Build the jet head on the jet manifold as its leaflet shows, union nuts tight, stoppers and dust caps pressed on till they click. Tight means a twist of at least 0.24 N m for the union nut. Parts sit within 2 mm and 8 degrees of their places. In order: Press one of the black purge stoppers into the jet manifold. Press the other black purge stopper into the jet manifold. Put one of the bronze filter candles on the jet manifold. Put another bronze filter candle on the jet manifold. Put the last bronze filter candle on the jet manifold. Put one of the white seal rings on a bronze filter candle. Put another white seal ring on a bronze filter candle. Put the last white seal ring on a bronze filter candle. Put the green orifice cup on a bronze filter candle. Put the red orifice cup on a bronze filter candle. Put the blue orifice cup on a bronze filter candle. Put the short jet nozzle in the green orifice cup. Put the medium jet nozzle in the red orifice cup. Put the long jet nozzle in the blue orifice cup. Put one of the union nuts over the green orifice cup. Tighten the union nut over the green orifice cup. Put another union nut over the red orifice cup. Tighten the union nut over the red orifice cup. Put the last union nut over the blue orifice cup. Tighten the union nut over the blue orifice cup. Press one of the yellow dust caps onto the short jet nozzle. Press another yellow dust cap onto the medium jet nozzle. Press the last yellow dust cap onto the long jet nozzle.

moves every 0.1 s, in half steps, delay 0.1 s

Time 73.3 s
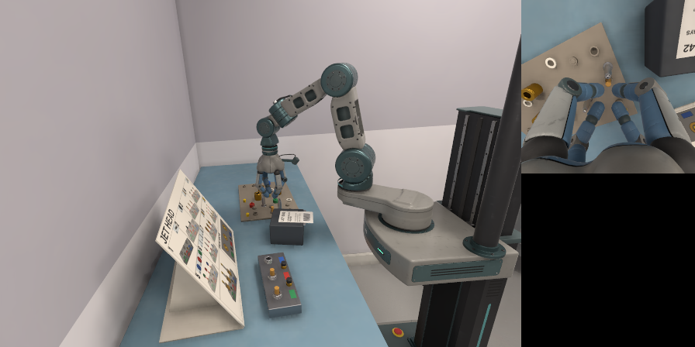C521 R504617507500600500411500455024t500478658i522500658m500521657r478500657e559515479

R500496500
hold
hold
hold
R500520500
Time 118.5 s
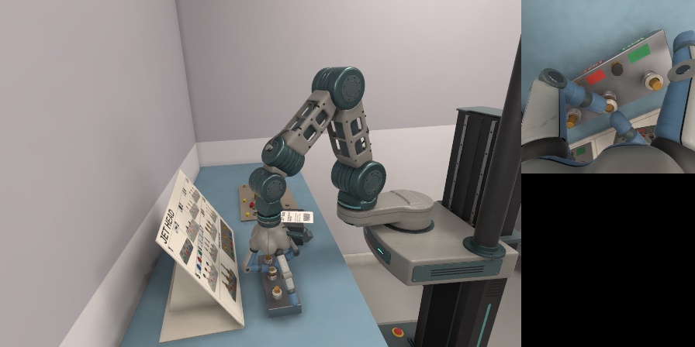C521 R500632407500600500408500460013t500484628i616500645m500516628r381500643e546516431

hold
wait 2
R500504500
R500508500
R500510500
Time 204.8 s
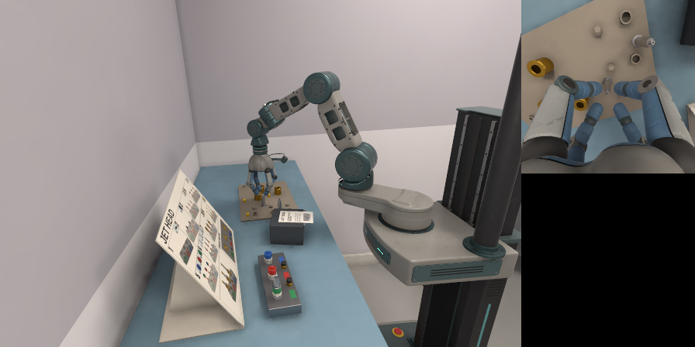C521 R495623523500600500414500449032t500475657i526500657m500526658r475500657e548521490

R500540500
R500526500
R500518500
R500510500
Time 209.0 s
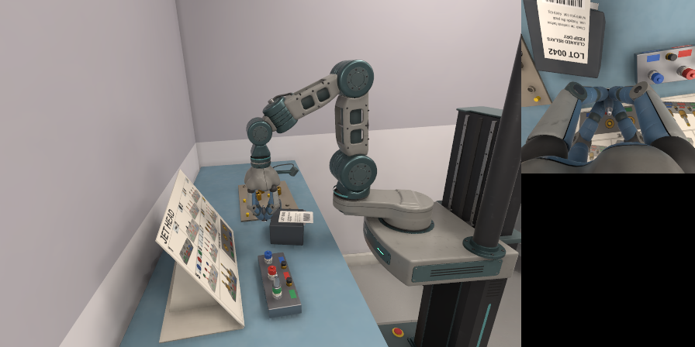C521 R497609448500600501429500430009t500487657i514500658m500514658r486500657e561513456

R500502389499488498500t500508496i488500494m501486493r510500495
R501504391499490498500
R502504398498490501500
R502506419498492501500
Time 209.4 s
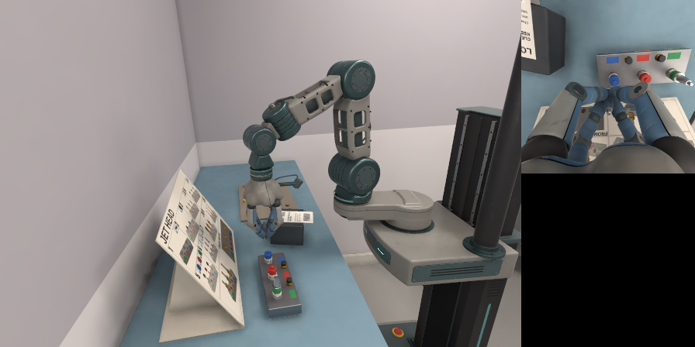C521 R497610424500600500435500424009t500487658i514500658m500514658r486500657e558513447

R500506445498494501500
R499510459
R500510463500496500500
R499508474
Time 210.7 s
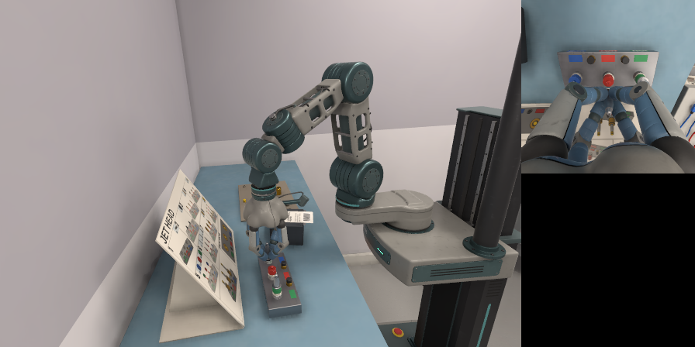C521 R499614407500600500439500421009t500487657i514500658m500514658r486500657e553514438

R508518501
R503516500
R502512499
R500506500
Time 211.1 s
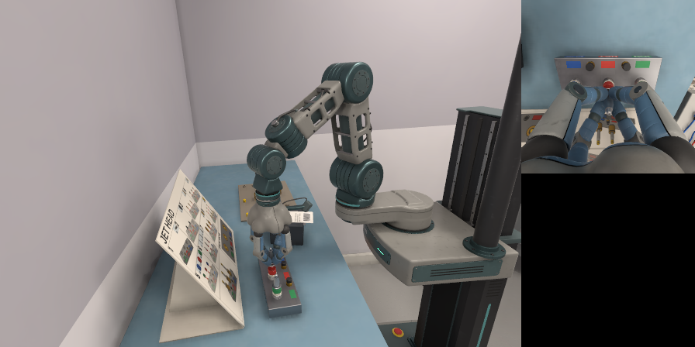C521 R500618407500600500439500421009t500487657i514500658m500514658r486500657e553514438

hold
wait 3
R500502500
R500506500
R501508502
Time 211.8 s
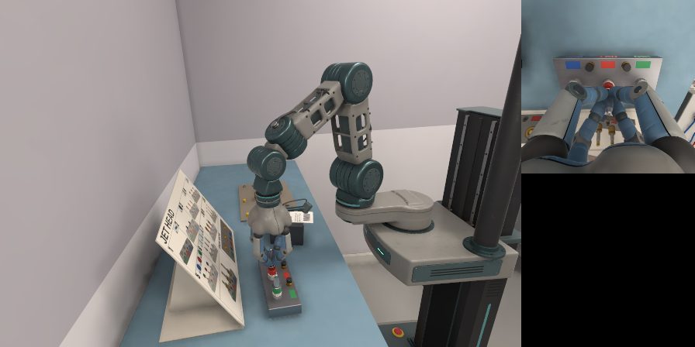C521 R500619407500600500439500421009t500487657i514500658m500514658r486500657e553514437

R501508502
R500508500
R500508500
hold
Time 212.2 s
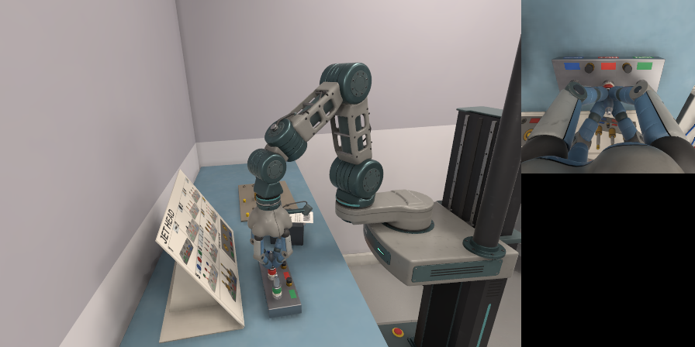C521 R500620407500600500439500421009t500487657i514500658m500514658r486500657e552514437

hold
R500502500i487500493m501485492r511500494
Ri488500494m501486493r510500495
Rt500509496i486500493m501484492r512500494
Rt500504498i493500497m500492496r506500497
Rt500499500i501500500m500501500r500500499
Rt500498500i502500500m500502500r498500500
Rt500496500i504500500m500504500r496500500
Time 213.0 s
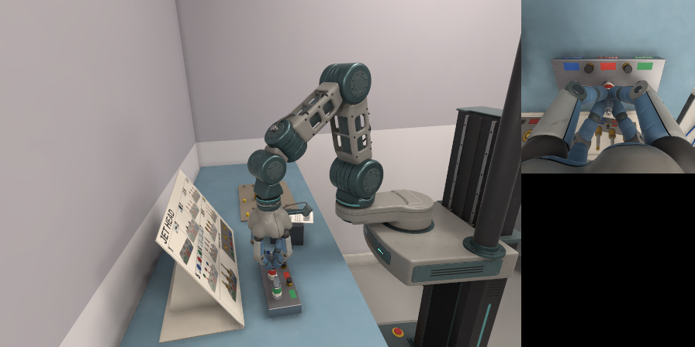C521 R500621407500600500439500421011t500486658i515500658m500515658r485500657e552515437

Rt500489499i510500499m500511499r489500500
Rt500489499i511500499m500511499r488500500
Rt500493500i508500500m500507500r493500501
Rm500502500
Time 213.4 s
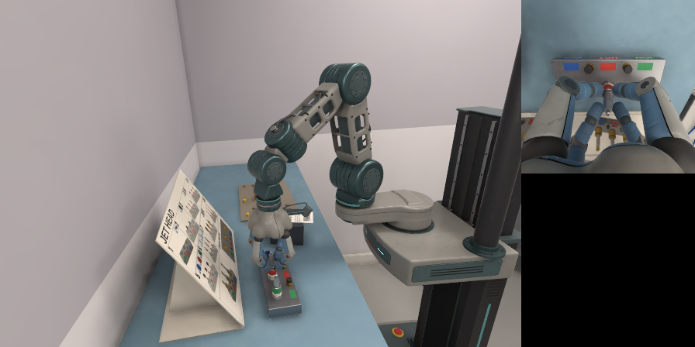C521 R500621407500600500439500421031t500475657i524500657m500525658r475500657e552515437

Ri500500501
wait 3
R500488500
R500476500
R500462500
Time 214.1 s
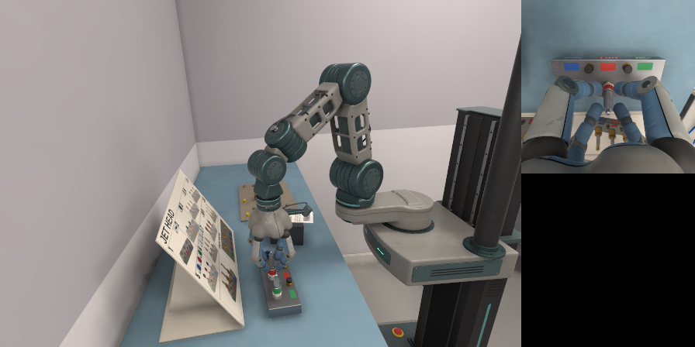C521 R500620407500600500439500421032t500475657i525500658m500526658r474500658e552514437

R501452502
R501452510
R504460523500502500500
R506470550499506498500
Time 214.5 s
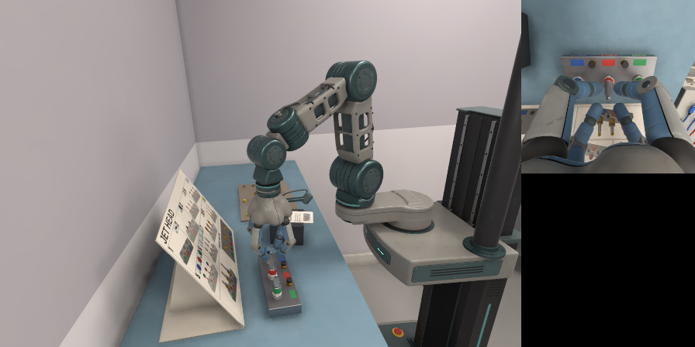C521 R500611408499600500439499421032t500475657i525500658m500526658r474500658e557513440

R508478577499508498500
R510484597500508500500
R512490606502510499500
R513494607502510499500
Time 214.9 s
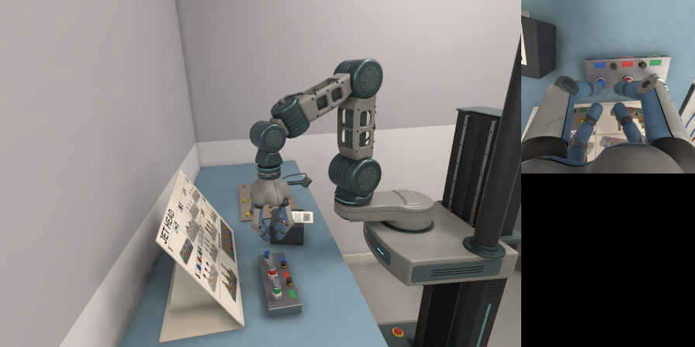C521 R502606422499600499435499424032t500475657i525500658m500526658r474500658e564513449

R513496607502510499500
R513498607500512500500
R513500607500512500500
R512500609502510499500
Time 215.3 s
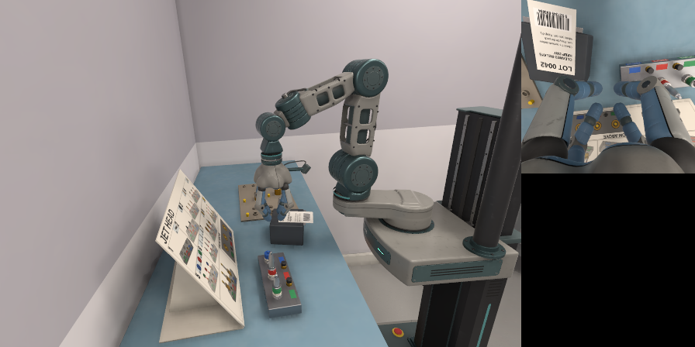C521 R505605445499600499429499429032t500475657i525500658m500526658r474500658e571513458

R512500609502510499500
R512502609502512499500
R513502607500512500500
R513506607501510502500
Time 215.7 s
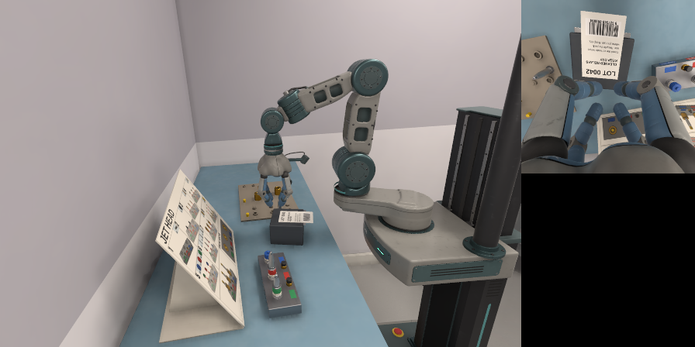C521 R507605468500600499424499435032t500475657i525500658m500526658r474500658e574513464

R513510607503510500500
R510516604502510499500
R510522597502510499500
R510530579501508502500
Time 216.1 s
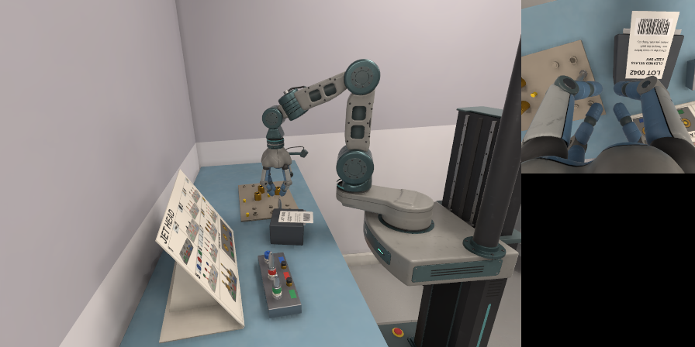C521 R510607491500600499419500441032t500475657i525500658m500526658r474500658e572513471

R508534559501506502500
R505532533
R502526514
R500516503
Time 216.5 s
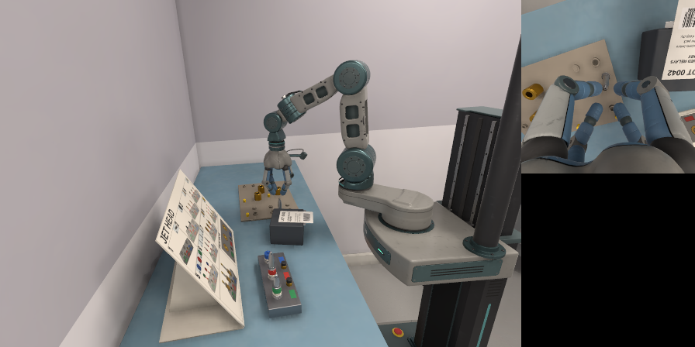C521 R511614504500600499417499445032t500475657i525500658m500526658r474500658e568513477

hold
hold
hold
R502520499
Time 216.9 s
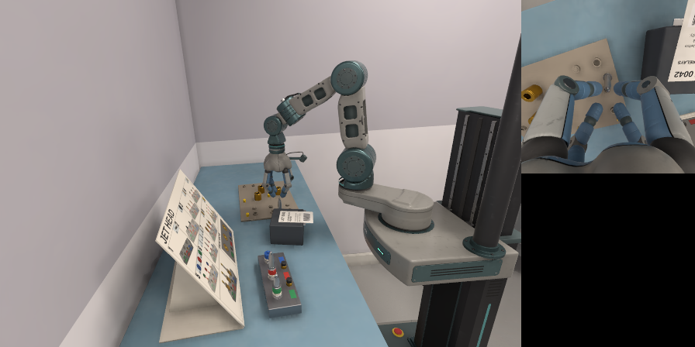C521 R511616505500600500417500444032t500475657i525500658m500526658r474500658e567513478

R503542500
R501556502
R501560502
R502552499
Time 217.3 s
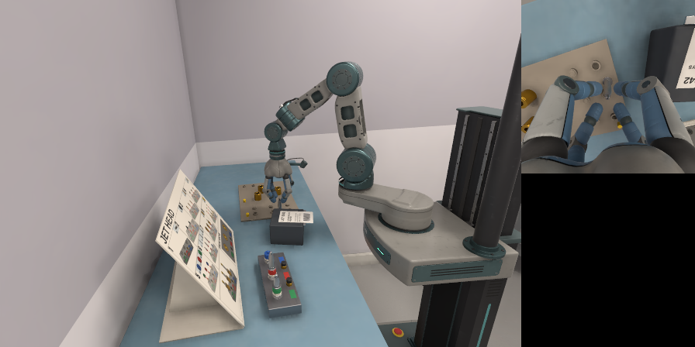C521 R511623505500600500417500444032t500475657i525500658m500526658r474500658e563514480

R502540499
R500528500
R500520500
hold
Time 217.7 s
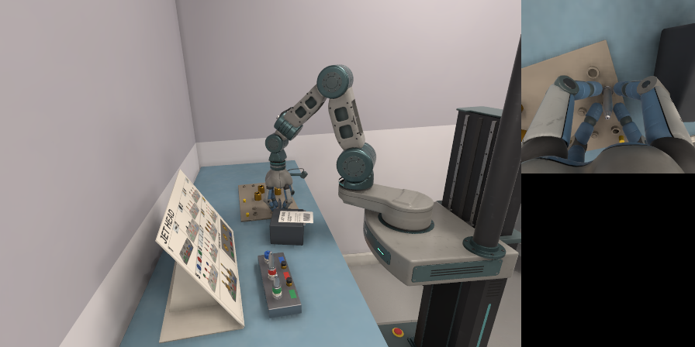C521 R511633505500600500417500444032t500475657i525500658m500526658r474500658e557516483

R500502500
hold
hold
Rt500505500i494500500m500494500r506500500
hold
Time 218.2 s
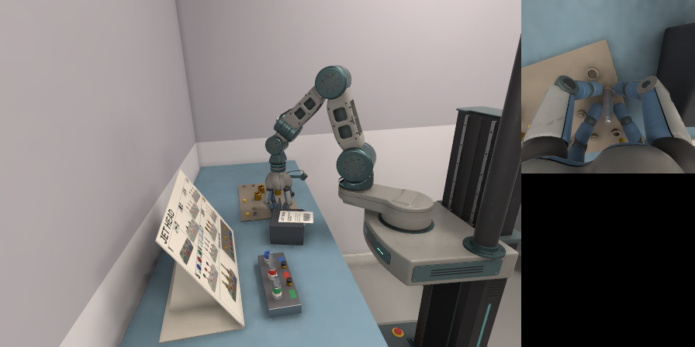C521 R511634505500600500417500444032t500475657i525500658m500525658r474500658e556516483

Rt500505500i494500500m500494500r506500500
Rt500505500i494500500m500494500r506500500
Rt500505500i494500500m500494500r506500500
Rt500505500i494500500m500494500r506500500
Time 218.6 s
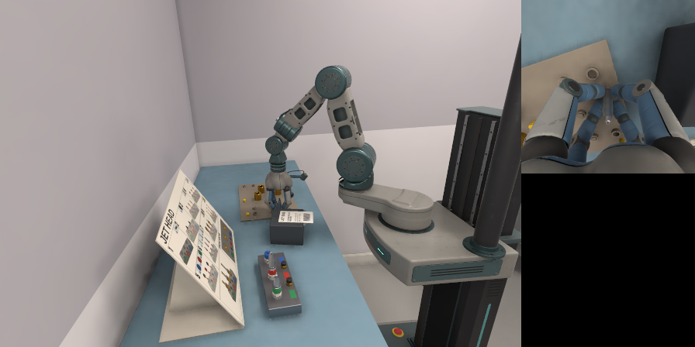C521 R511634505500600500417500444018t500481658i518500658m500518658r482500658e556516483

Rt500505500i494500500m500494500r506500500
Rt500501500i498500499m500494499r501500499
Rt500504498i493500496m500494497r507500497
Rt500507496i487500493m500489493r512500493
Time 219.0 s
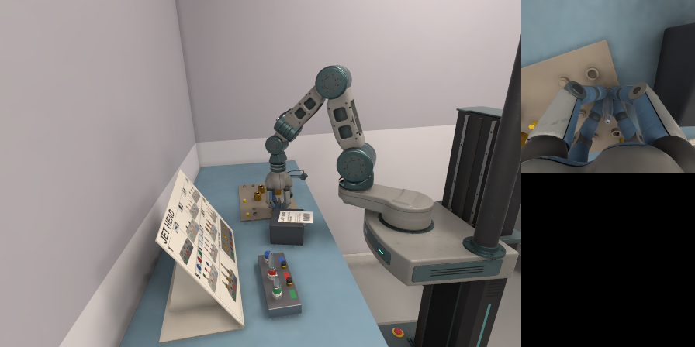C521 R511634505500600500417500444011t500484658i515500659m500514659r484500659e556516483

Rt500511494i482500490m500484490r517500490
Ri483500491m500485491r516500491
Ri484500491
R500496500t500509495
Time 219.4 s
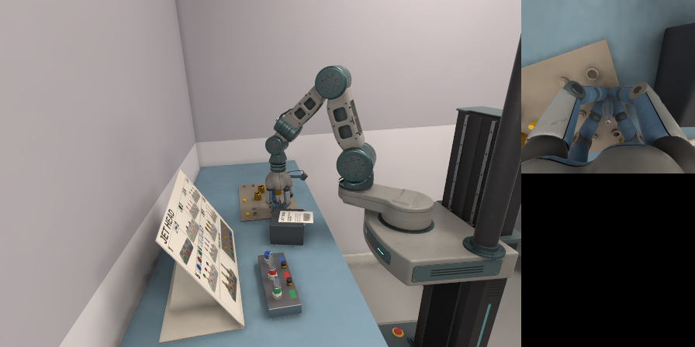C521 R511634505500600500417500444009t500485657i514500658m500513657r486500657e556516483

R500480500
R499460496
R497438481
R493422467500496500500
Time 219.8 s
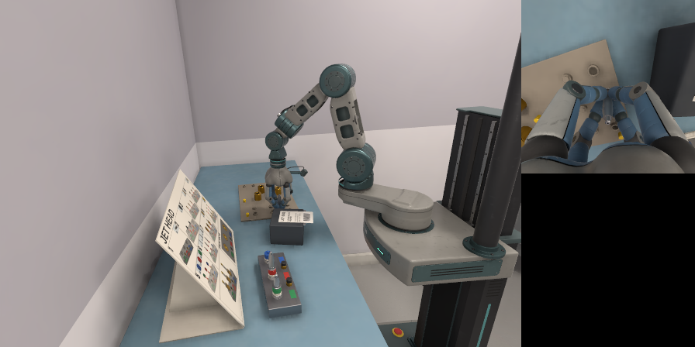C521 R511628504500600500417500445009t500485657i514500658m500513657r486500657e559515481

R487422442500492500500
R482434418499490498500
R479452402499490498500
R477466393499488498500
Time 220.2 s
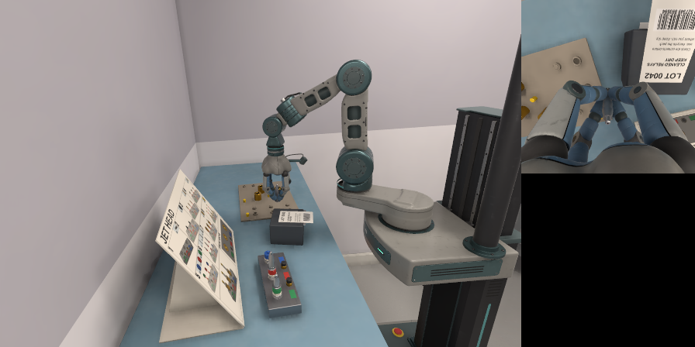C521 R509613490499600500420499440009t500485657i514500658m500513657r486500657e568513472

R477480390499486498500
R476488389500486500500
R477496388500486500500
R479498389499488498500
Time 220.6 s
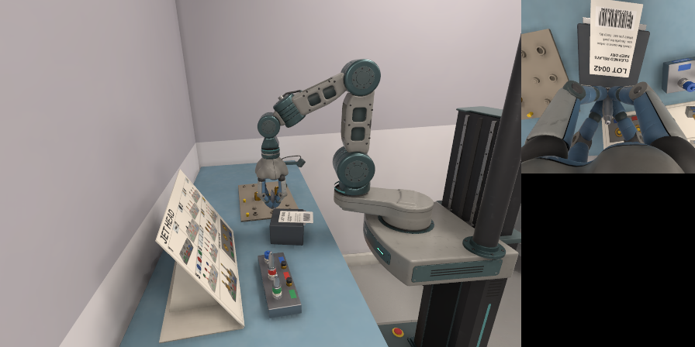C521 R504609467499600500426500433009t500485657i514500658m500513657r486500657e569513464

R477500390499488498500
R477502390498486501500
R477504390498486501500
R478504398498488501500
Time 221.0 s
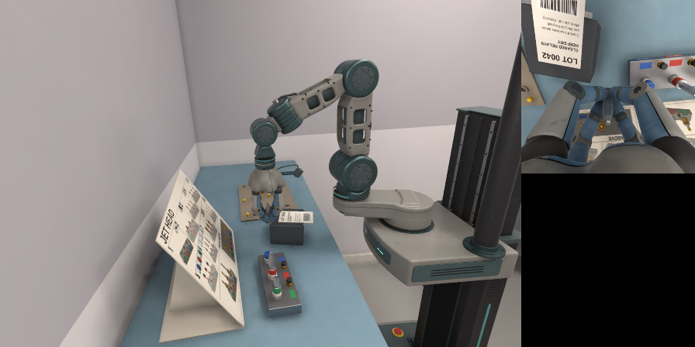C521 R499609444500600500433500426009t500485657i514500658m500513657r486500657e564513456

R484506419500490500500
R487508442
R492510457498496501500
R493510464498494501500
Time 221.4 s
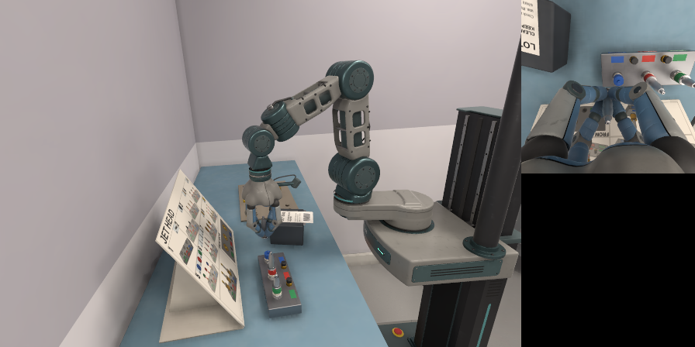C521 R496611428500600500437500422009t500485657i514500658m500513657r486500657e558513449

R495508475
R497506487
hold
hold
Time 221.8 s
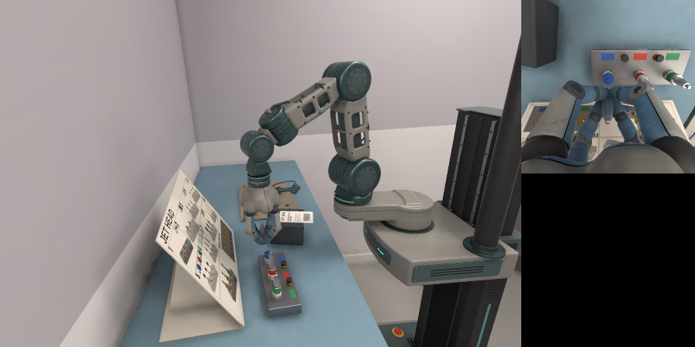C521 R495613423500600500439500421009t500485657i514500658m500513657r486500657e555514446

R500500500
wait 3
R510508502
R518516503
R517518501
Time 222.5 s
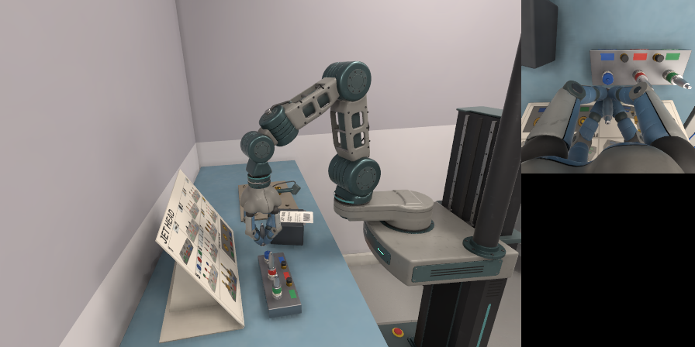C521 R496613423500600500439500421009t500485657i514500658m500513657r486500657e555514446

R508518501
R503516500i484499491r515499491
R500512500i484499491r515499491
R500506500i484499491r515499491
